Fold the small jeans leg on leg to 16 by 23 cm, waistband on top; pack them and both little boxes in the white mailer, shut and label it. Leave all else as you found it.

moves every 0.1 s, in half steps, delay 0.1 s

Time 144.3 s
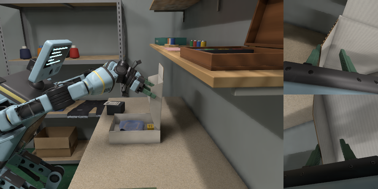C516 R522576501586550491510500599049e418566457 L521576562586550513514500401049e416570601

R500500500500500500497 L500500498500500500497
hold
R502500500502500500497 L502500498498500500497
L502500500
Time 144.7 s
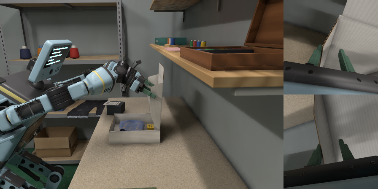C516 R522576501586550491510500599043e418566457 L521577562586550513514500401044e416570601

R500502500500500500497 L500500500500500500497
hold
R500500500500500500497 L500500500500500500497
hold
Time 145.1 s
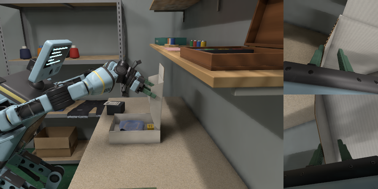C516 R522576501586550491510500599038e418566457 L521576562586550512514500401038e416570601

R500500500500500500497 L500500500500500500497
hold
R500500502500500500497 L500500498500500500497
hold
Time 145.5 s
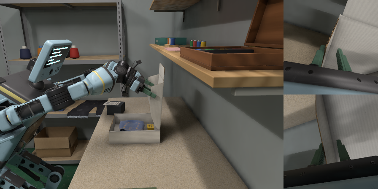C516 R522576500586550491510500599032e418566457 L521576562586550512514500401033e416570601

R500500502500500500497 L500500498500500500497
L500500500
R500500500500500500497 L500500500500500500497
hold
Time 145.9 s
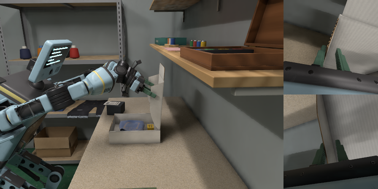C516 R522576501586550491510500599027e418566457 L521576562586550513514500401027e416570601

R502500500500500500497 L500500500500500500497
hold
R500502502500500500497 L500500500500500500497
hold
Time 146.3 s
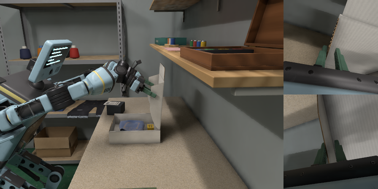C516 R522576501586550491510500599022e418566457 L521576562586550513514500401022e416570601

R500502500500500500497 L500500500500500500497
hold
R500500500500500500497 L502500498500500500497
hold
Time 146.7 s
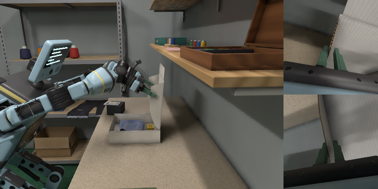C516 R522576501586550491510500599016e418566457 L521576562586550513514500401016e416570601

R500500500500500500497 L500502498500500500497
hold
R500500502500500500497 L500502500500500500497
hold
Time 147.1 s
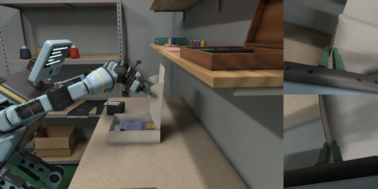C516 R522576501586550491510500599011e418566457 L521576562586550513515500401011e416570600

R502500502502500500497 L500500500500500500497
hold
R500500498500500500500 L500500498
hold
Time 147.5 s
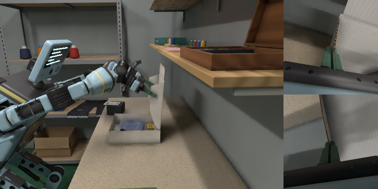C516 R522576501586550491510500600003e418566457 L521576562586550513514500401003e416570601

hold
R500500500502500500508
L498500498
R490502502500502498500 L488502496500500498500
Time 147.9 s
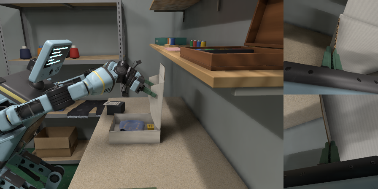C516 R522576501586550492510500600003e418566457 L521576562586550513514500401003e416570601

R478502503498502496500 L478504493
R470504503500500494500 L470506493500502498500
R468506503502498494500 L468506495498502498508e493494532
R468508503502498494500 L466510495498502498500
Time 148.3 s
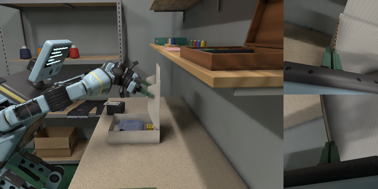C516 R517576501588546490511500599003e417565452 L516577561587547513515500401003e415571605

R464512503502498494500 L464512495498502496500
R462514503502498492500 L462516495498502496500
R460518503502498492500 L460518497498502496500
R458520503502498492500 L460522497498502496500
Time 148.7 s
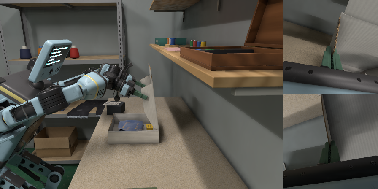C516 R510579500591540491511498599003e415565444 L508579561589544512514498401003e414571613

R458524503502498492500e491500472 L460526497496502496500
R460528503502498492500 L462528497496502496500
R462530503502498492500 L462530497496502496500e491506528
R464532503502498494500 L466532497496502496500
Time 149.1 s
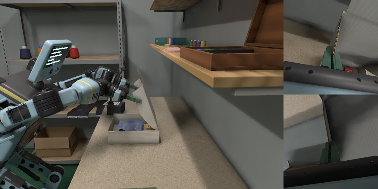C516 R501583500594532492510496599003e413566438 L499584561591539511514496401003e412573620

R466532503502498494500 L468532497498502496500
R470532503502498494500 L472532497498502496500
R474532503502498494500 L474530497496502498500
R478530503502496494500 L478530497498502498500
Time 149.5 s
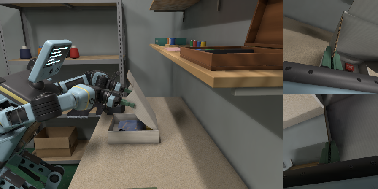C516 R494589500596526493509494599003e413569433 L492590561593535510513494401003e411576625

R482528503500496496500 L482528499498502498500
R484528503502498496500 L484526499498502498500
R486526504502498496500 L486524500498502498500
R492518504 L492516498
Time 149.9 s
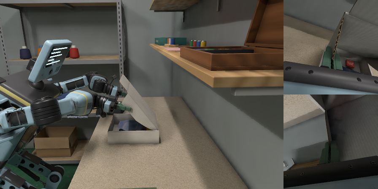C516 R489594500598520493508492599003e413573431 L488595560594533509512493401003e410579627

hold
hold
R496508502500498500500e498496498 L496506500
R490512502 L492510502498500500500
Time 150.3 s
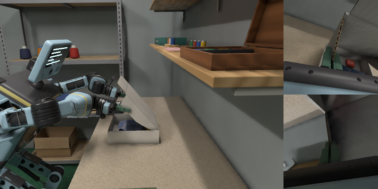C516 R488595500598520494508492599003e413574431 L487596560594532509512493401003e410580628

R488514502500498498500 L490512502498500498500
R488518502500498498500 L488516500498502498500
R488520502502498496500 L488518500498502498500e498504504
R488522502502498496500 L488520500498500498500
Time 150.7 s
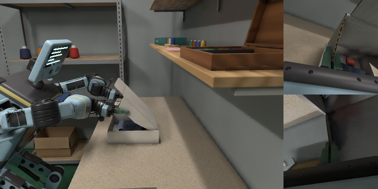C516 R486598500598517495507492599003e413574430 L485600560595531508511492401003e410582629

R488524502502498496500e502506502 L488522500498502498500
R488524502502498496500e500494504 L488522500498502498500
R488524504e498472512 L490522500498502498500
R490524502502498498500e495454524 L490522500498502498500
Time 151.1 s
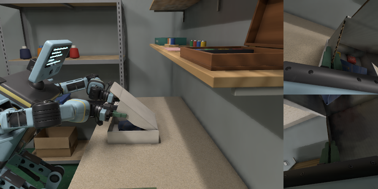C516 R484603500599513495506491599003e413576430 L482604560596528507510491401003e410584630

R490522502502498496500e495450530 L492520500
R492522500e495456532 L492520500498500498500
R494518500500498498500e495460532 L494516498
R494518500e495466530 L494516498498502500500
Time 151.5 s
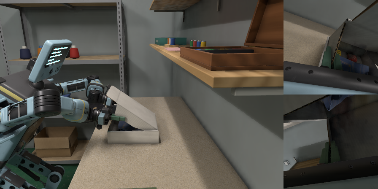C516 R482607500599510496505490599003e413566436 L480609560596526506509490401003e410586631

R496510500502500500500e497480518 L496508500
hold
hold
hold
L500500498500500500521
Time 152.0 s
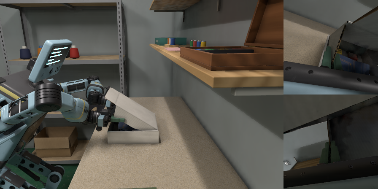C516 R481609500600509496505490599003e412561441 L480610560596526506509490401003e410588631

hold
hold
hold
hold
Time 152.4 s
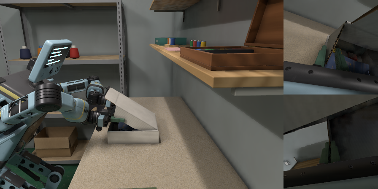C516 R481609500600509496505490599003e412561441 L480610560596526506509490401024e410588631

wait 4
L500500502
hold
L500500502
hold
hold
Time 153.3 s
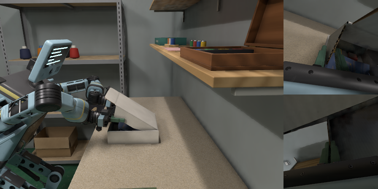C516 R481609500600509496505490599003e412561441 L480610560596526506509490401024e410588632

hold
L472492499500500500505
L442486496
L428486498e494484510
L428490502498500502500
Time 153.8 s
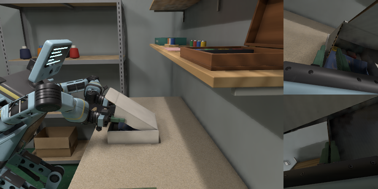C516 R481609500600509496505490599003e412561441 L473608560596526505508490401029e409587632

L452492510494502506500
L477492517488506512503
R500500500 L491492522483510515500
L493490524481512517500
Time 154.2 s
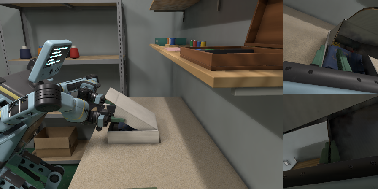C516 R481609500600509496504490599003e412561441 L463606562595531502506485401032e406586637

L491488524481512517500
L491486522479512517503
L493486520479512517500
L495488518479512519500e459494539
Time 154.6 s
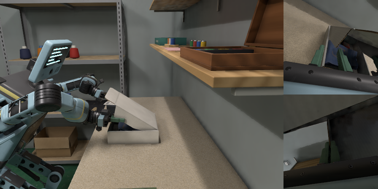C516 R481609500600509496504490599003e412561440 L461604567590542488500472404035e397586649

L496488512477512519500e463494533
L496486508477514519500
L496488508477514521500
L496486506477514521504
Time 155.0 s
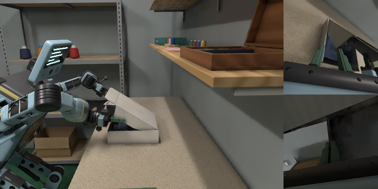C516 R481609500600509496504490599003e412561440 L460601570581551472497456410035e388585656

L498488506477514521500
L498488506475514521500
L498486504475514521500
L498484504475514521500
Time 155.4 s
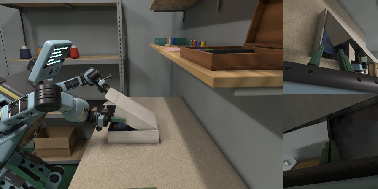C516 R481609500600509496504490599003e412561440 L459598571568557454496440420039e383587660

L498484502473516521500
L498486502473516523503
L498486502475516523500
L498488500475516523500
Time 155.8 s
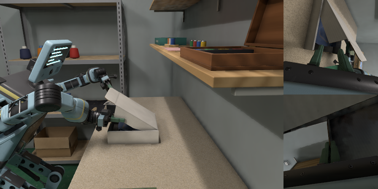C516 R481609500600509496504490599003e412561440 L458595572552556436499425434042e382589661

L496488500475514523500
L496486498475514521500e510510494
L498488498475514521500e512510492
L498486498475514521504
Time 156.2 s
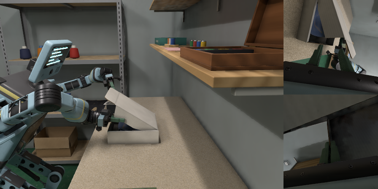C516 R481609500600509496504490599003e412561440 L458592572534550421507414449042e383592661

L498486496475516521500
L498488496475514521497
L498490496477514521500
L498490496477514519500
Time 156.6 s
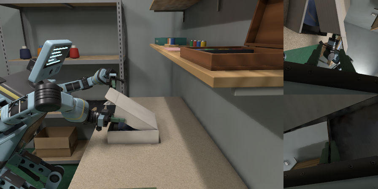C516 R481609500600509496504490599003e412561440 L457589571517538409517408465043e387596658

L500488496479512519500
L500488496479512519500
L498488494479512517500e521530481
L498490494479512517500e521538479
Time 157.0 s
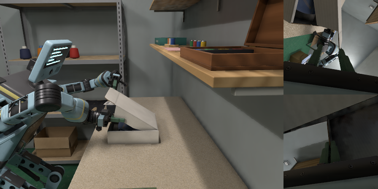C516 R481609500600509496504490599003e412561440 L457586570503524403528407478043e391600655

L500490496479512517500e521538477
L500490496481512517500e521536475
L500492494481510515500e519536475
L500492494481510515500e517536475
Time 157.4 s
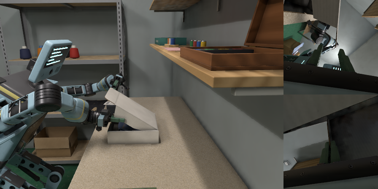C516 R481609500600509496504490599003e412561440 L457584569492509401539409488043e395608650

L500492496483510515500e517536473
L500492494483510515500e517536471
L502492494483510515500e515534468
L502492494484510513500e515532468
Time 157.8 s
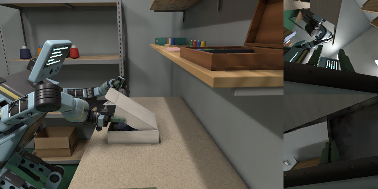C516 R481609500600509496504490599003e412561440 L457582568484495401549413497043e399616644

L500496496490506508500e509520480
hold
L500498500
hold
